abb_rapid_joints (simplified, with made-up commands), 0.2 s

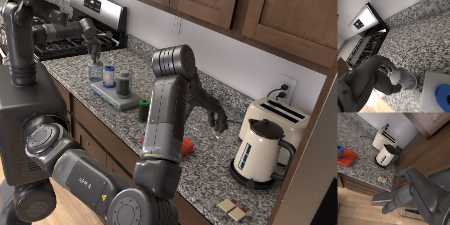R joints 121 77 -69 118 -85 103 -139, 339 -344 1272, 0 0 -100, 100 0 0, 96, tips 15 -12 123, 21 106 124, 4 106 125, -13 107 122, -28 104 102. L joints 117 83 -114 78 62 -71 56, 435 676 1054, -1 0 -100, -54 -84 0, 47, tips 15 -16 124, 21 -77 125, 4 -78 125, -13 -79 122, -27 -78 109. Torso joints 336. Base. Camera -100 -848 1702, 49 71 -51, 85 -51 11
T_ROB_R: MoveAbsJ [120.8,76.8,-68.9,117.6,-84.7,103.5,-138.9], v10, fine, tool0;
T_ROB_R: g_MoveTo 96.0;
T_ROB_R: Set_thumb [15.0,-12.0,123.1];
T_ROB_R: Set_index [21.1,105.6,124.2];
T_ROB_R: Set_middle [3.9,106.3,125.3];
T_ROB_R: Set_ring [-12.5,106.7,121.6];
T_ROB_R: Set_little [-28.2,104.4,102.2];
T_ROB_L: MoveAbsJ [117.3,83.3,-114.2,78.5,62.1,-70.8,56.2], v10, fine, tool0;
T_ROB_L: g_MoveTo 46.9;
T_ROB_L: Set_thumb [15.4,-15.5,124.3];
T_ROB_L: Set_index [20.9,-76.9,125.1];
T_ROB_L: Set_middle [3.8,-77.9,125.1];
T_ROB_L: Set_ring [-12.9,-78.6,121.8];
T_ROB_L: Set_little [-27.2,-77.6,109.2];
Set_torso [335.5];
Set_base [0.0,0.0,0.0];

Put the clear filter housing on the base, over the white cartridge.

T_ROB_L: MoveAbsJ [116.3,83.4,-114.4,78.6,62.0,-69.5,56.9], v50, fine, tool0;
T_ROB_L: g_MoveTo 28.3;
T_ROB_L: Set_thumb [15.4,-25.0,124.3];
T_ROB_L: Set_index [20.9,-65.3,125.1];
T_ROB_L: Set_middle [3.8,-66.3,125.0];
T_ROB_L: Set_ring [-12.9,-66.1,121.8];
T_ROB_L: Set_little [-27.3,-66.1,109.3];
Set_base [0.1,0.0,0.0];
